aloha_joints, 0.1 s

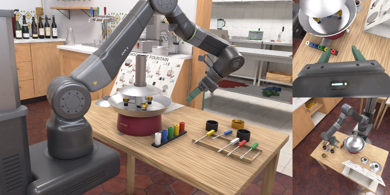R joints 21 52 59 28 99 43, 559 -137 911, -26 60 -76, 92 39 0, 69. Torso joints 399. Base. Camera -366 -697 1219, 72 63 -29, 67 -75 3
[0.361, 0.903, 1.030, 0.497, 1.724, 0.758, 0.62, 0.399, 0.000, 0.000, 0.000]

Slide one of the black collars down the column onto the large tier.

[0.387, 1.024, 0.886, 0.482, 1.754, 0.745, 0.62, 0.399, 0.000, 0.000, 0.000]
